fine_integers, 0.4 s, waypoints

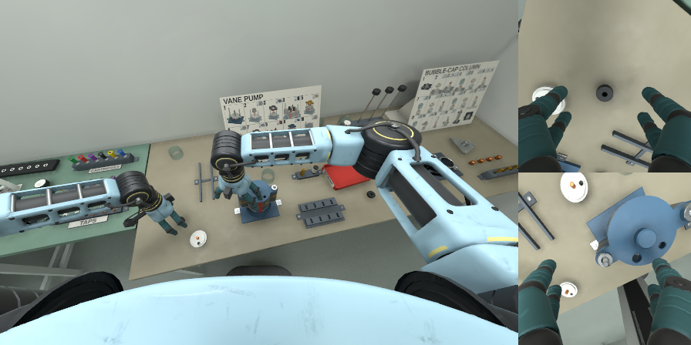R 357 66 946, 0 0 -100, -31 -95 0, 112, tips 18 -66 131, 19 65 131, -19 65 131, -19 -66 131. L 321 308 849, 0 0 -100, 75 66 0, 89, tips 18 53 131, 19 -52 131, -19 -52 131, -19 52 132. Base. Head 0 57. Camera 123 2 1448, 54 0 -84, 0 -100 0
35666,6628,94601,30993,-4902,-21,11170,1848,-6605,13097,1857,6545,13138,-1857,6547,13135,-1857,-6590,13142,32135,30776,84891,12908,28591,-34,8885,1836,5259,13083,1857,-5246,13142,-1857,-5208,13149,-1857,5210,13152,0,0,0,-13,9953

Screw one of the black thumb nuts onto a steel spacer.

35957,4413,97552,30992,-4903,-21,8758,1849,-4973,13040,1857,5128,13072,-1857,5129,13069,-1857,-5109,13083,32134,30771,84894,12911,28596,-11,8890,1831,5262,13079,1857,-5253,13135,-1857,-5191,13149,-1857,5246,13146,-7,-18,0,-26,9959
